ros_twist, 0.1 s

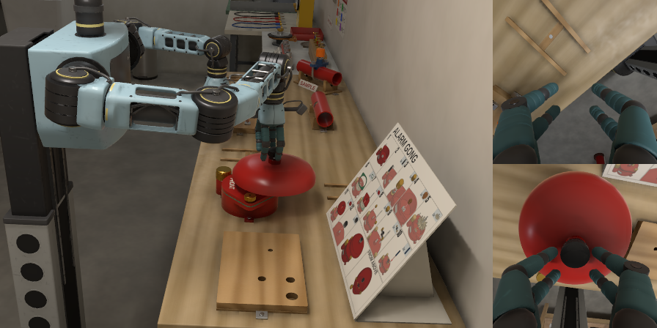R 471 65 160, 0 0 -100, 18 -98 0, 45, tips 19 -31 131, 19 31 131, -19 29 131, -19 -29 131. L 315 414 120, 0 0 -100, -70 -71 0, 44, tips 18 30 131, 19 -30 131, -19 -29 131, -19 30 131. Base. Camera 415 -1280 733, 0 91 -41, 100 2 4

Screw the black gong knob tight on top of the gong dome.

right_twist: {linear: {x: 0.029, y: -0.022, z: 0.004}, angular: {x: 0.00, y: 0.00, z: 2.30}}
right_gripper: {position: 0.045}
right_thumb: {thumb_x: 0.000, thumb_y: 0.000, thumb_z: 0.000}
right_index: {index_x: 0.000, index_y: 0.000, index_z: 0.000}
right_middle: {middle_x: 0.000, middle_y: 0.000, middle_z: 0.000}
right_ring: {ring_x: 0.000, ring_y: 0.000, ring_z: 0.000}
left_twist: {linear: {x: 0.000, y: 0.000, z: 0.000}, angular: {x: 0.00, y: 0.00, z: 0.00}}
left_gripper: {position: 0.044}
left_thumb: {thumb_x: 0.000, thumb_y: 0.000, thumb_z: 0.000}
left_index: {index_x: 0.000, index_y: 0.000, index_z: 0.000}
left_middle: {middle_x: 0.000, middle_y: 0.000, middle_z: 0.000}
left_ring: {ring_x: 0.000, ring_y: 0.000, ring_z: 0.000}
cmd_vel: {linear: {x: 0.000, y: 0.000}, angular: {z: 0.00}}
